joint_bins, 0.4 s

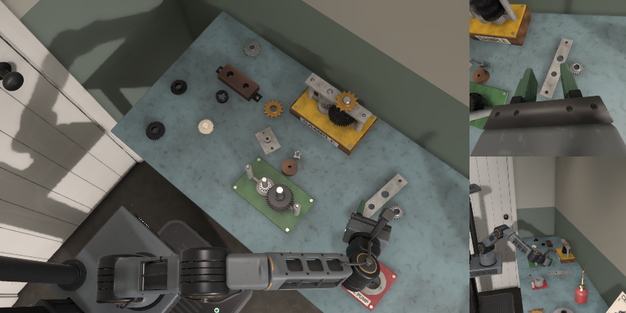R joints 48 44 73 -113 -57 -103, 584 -367 111, 80 26 -54, 32 -95 1, 42. Torso joints 429. Base. Camera 287 -322 1251, 16 26 -95, 65 -76 -10

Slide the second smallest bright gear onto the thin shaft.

131 186 40 112 114 158 115 128 128 128 128
